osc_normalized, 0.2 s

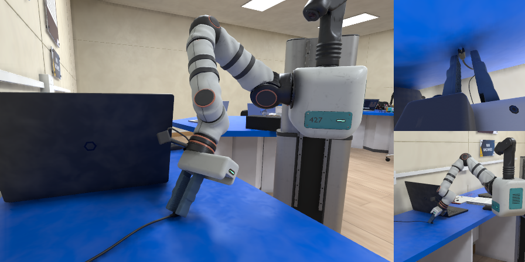R 440 -324 18, 56 -23 -80, 47 88 7, 20. Camera 816 -149 237, -93 -32 -16, -33 95 1

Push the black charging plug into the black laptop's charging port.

[0.005, 0.002, -0.010, 0.000, 0.000, 0.000, 0.58]
